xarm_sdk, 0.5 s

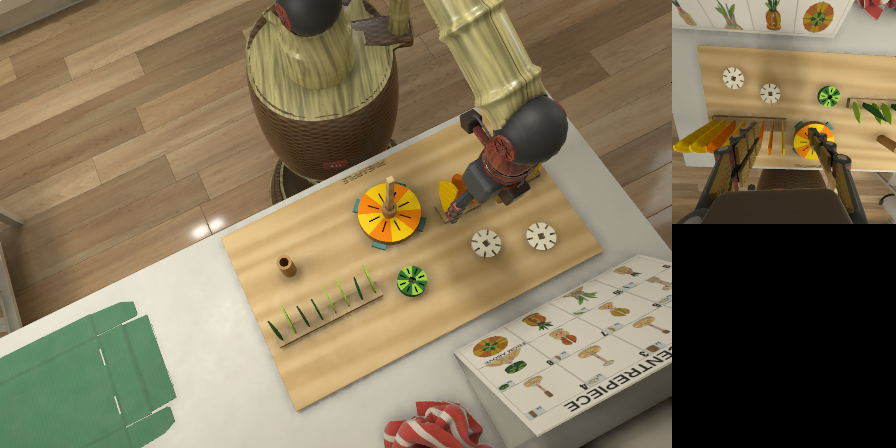R 476 236 202, -8 -5 -100, 41 -91 1, 76. Camera 780 29 1028, -34 -4 -94, 12 99 -8
arm.set_servo_cartesian([475.7, 235.7, 202.3, 179.5, 5.3, 24.4])
arm.set_gripper_position(491)

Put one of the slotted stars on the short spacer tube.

arm.set_servo_cartesian([498.5, 284.7, 87.5, 180.2, -0.1, 26.4])
